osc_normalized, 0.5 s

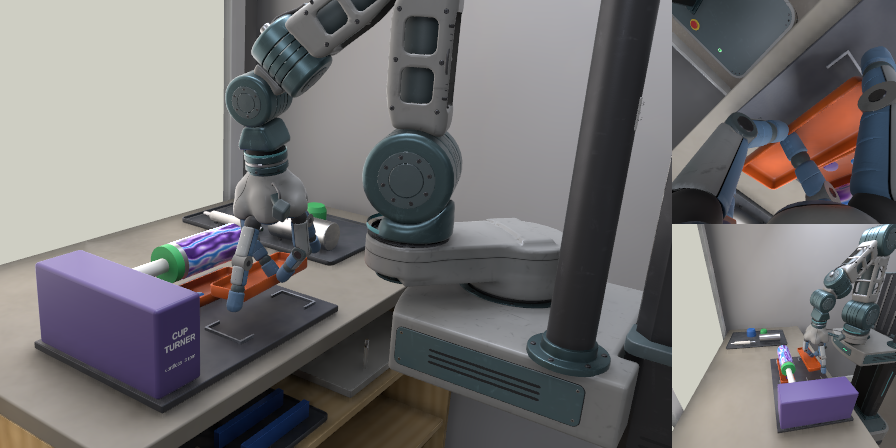R 368 139 91, -4 -15 -99, 100 5 -5, 0, tips 0 -7 156, 103 0 153, 0 8 156, -97 0 156. Base. Camera -205 884 467, 51 -80 -30, -83 -55 6

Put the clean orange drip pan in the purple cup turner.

[-0.031, 0.034, -0.173, -0.005, -0.001, -0.077, 1.00, 0.000, 0.000, 0.000, 0.000, 0.000, 0.000, 0.000, 0.000, 0.000, 0.000, 0.000, 0.000, 0.000, 0.000, 0.000]
